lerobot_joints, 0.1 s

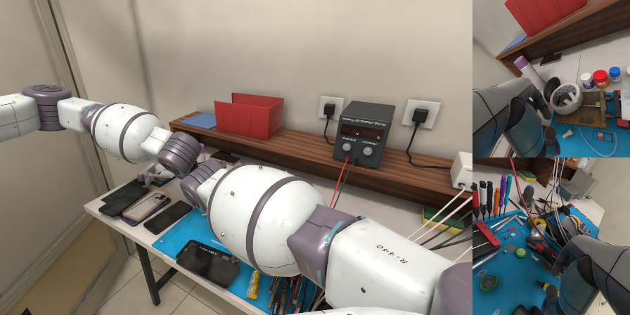R joints 118 55 -102 125 60 -106 145, 605 -276 45, -3 8 -100, 27 -96 -8, 9, tips 24 38 133, 26 80 135, 8 54 93. L joints 119 23 -99 107 52 -101 121, 717 -14 70, 0 0 -100, -80 -60 0, 6, tips 24 -39 133, 27 -77 135, 8 -54 93. Torso joints 347. Camera 241 -473 560, 74 49 -47, 54 -84 -2
{"right_j1.pos": 118.1, "right_j2.pos": 55.4, "right_j3.pos": -101.8, "right_j4.pos": 125.1, "right_j5.pos": 60.4, "right_j6.pos": -105.7, "right_j7.pos": 144.8, "right_grip.pos": 7, "right_thumb_x.pos": 24.4, "right_thumb_y.pos": 37.7, "right_thumb_z.pos": 133.1, "right_index_x.pos": 26.2, "right_index_y.pos": 79.6, "right_index_z.pos": 134.9, "right_middle_x.pos": 8.4, "right_middle_y.pos": 54.3, "right_middle_z.pos": 93.2, "left_j1.pos": 119.0, "left_j2.pos": 22.9, "left_j3.pos": -98.9, "left_j4.pos": 107.3, "left_j5.pos": 52.0, "left_j6.pos": -101.1, "left_j7.pos": 121.0, "left_grip.pos": 5, "left_thumb_x.pos": 24.3, "left_thumb_y.pos": -39.4, "left_thumb_z.pos": 133.1, "left_index_x.pos": 26.6, "left_index_y.pos": -76.9, "left_index_z.pos": 134.9, "left_middle_x.pos": 8.5, "left_middle_y.pos": -54.3, "left_middle_z.pos": 93.0, "t1.pos": 347.1}

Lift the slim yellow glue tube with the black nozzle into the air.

{"right_j1.pos": 116.5, "right_j2.pos": 55.0, "right_j3.pos": -102.3, "right_j4.pos": 124.7, "right_j5.pos": 58.4, "right_j6.pos": -104.6, "right_j7.pos": 144.8, "right_grip.pos": 8, "right_thumb_x.pos": 24.1, "right_thumb_y.pos": 36.9, "right_thumb_z.pos": 133.8, "right_index_x.pos": 26.1, "right_index_y.pos": 79.8, "right_index_z.pos": 135.0, "right_middle_x.pos": 8.4, "right_middle_y.pos": 54.3, "right_middle_z.pos": 93.3, "left_j1.pos": 119.0, "left_j2.pos": 22.8, "left_j3.pos": -98.9, "left_j4.pos": 107.3, "left_j5.pos": 52.0, "left_j6.pos": -101.2, "left_j7.pos": 121.1, "left_grip.pos": 5, "left_thumb_x.pos": 24.2, "left_thumb_y.pos": -39.3, "left_thumb_z.pos": 133.0, "left_index_x.pos": 26.6, "left_index_y.pos": -77.1, "left_index_z.pos": 134.9, "left_middle_x.pos": 8.4, "left_middle_y.pos": -54.3, "left_middle_z.pos": 93.4, "t1.pos": 347.1}
